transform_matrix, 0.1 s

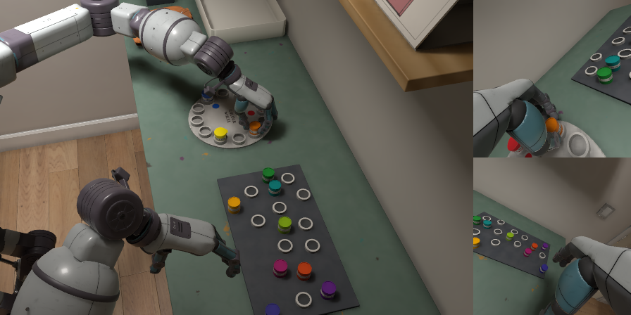R 681 -306 227, 0 0 -100, 100 0 0, 119, tips 21 -14 152, 30 130 154, 6 130 155. L 849 252 47, 1 0 -100, -99 17 -1, 23, tips 21 -37 153, 34 -80 155, 8 -80 154. Base. Camera 732 -805 1088, 4 67 -74, 100 -6 0
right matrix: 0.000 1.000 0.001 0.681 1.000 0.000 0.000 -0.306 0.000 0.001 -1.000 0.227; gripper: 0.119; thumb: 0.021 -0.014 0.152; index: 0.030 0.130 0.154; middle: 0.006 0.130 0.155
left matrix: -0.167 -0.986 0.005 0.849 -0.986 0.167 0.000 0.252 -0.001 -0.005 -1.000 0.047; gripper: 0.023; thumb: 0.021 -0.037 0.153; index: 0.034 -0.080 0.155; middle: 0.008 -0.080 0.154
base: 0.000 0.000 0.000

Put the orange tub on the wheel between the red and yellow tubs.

right matrix: 0.000 1.000 0.001 0.680 1.000 0.000 0.000 -0.306 0.000 0.001 -1.000 0.227
left matrix: -0.167 -0.986 0.005 0.849 -0.986 0.167 0.000 0.252 -0.001 -0.005 -1.000 0.041; gripper: 0.007; thumb: 0.023 -0.048 0.150; index: 0.033 -0.073 0.153; middle: 0.008 -0.076 0.152
